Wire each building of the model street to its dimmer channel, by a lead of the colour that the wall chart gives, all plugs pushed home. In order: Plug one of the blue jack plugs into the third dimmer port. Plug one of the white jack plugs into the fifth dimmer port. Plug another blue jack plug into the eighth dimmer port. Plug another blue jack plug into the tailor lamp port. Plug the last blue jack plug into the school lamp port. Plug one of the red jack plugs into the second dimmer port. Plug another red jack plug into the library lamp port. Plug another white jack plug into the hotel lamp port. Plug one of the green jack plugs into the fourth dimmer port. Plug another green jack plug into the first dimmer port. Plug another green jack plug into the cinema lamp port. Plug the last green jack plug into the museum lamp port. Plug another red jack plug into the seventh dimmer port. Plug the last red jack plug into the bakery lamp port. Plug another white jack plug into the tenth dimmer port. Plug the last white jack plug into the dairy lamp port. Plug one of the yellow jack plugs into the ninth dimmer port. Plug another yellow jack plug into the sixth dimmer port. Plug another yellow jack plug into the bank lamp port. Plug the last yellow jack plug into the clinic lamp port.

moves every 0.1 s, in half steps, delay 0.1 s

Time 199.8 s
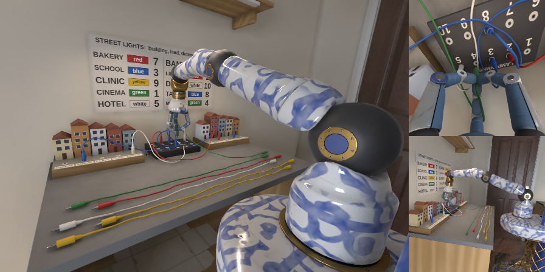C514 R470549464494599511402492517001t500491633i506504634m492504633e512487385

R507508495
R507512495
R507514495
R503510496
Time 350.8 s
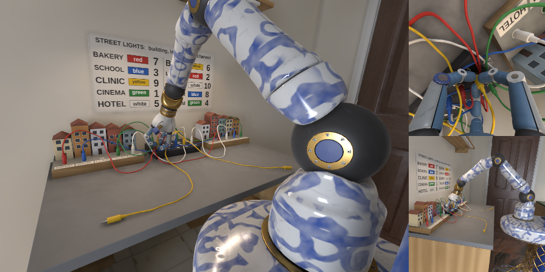C514 R455559433469592522426462556008t500489639i511504632m488505632e502458356

R500498500t500488491i508508501m494507501
Rt500492497i508508500m493507501
R498494502497500493500t500498501i504503500
R498488502493500486500t500501503i501500500m499500500
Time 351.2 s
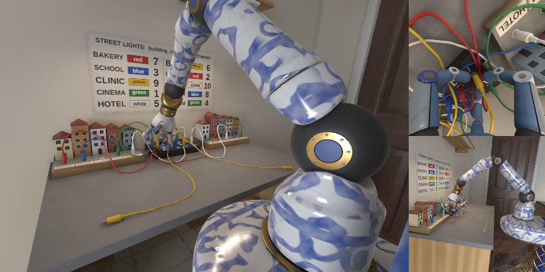C514 R455559433471593521425464556028t500479631i519512633m481512633e501458356

R498482502488500477500i499498500m501498500
R497478504485502472500
R498480502487502475500
R500484502490502480500
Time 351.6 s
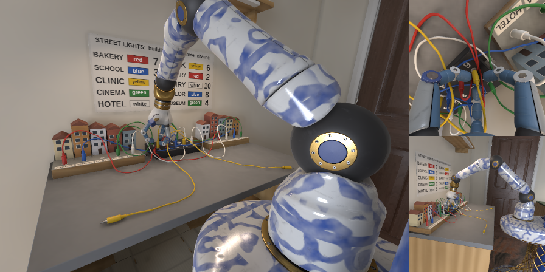C514 R455555433487598512421482559025t500480633i518510632m482510633e495464356

hold
R500498500499500496500m500500499
hold
hold
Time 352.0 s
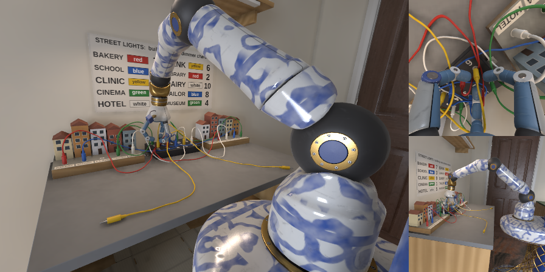C514 R455554433492599510421488559024t500480633i518510632m483510632e493467357

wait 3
Rm500501501
Rt500505500i496498500m504498501
R498498502
R498498502498500500500t500505500i496498500m504497500
R500500502t500504500i496498500m505497500
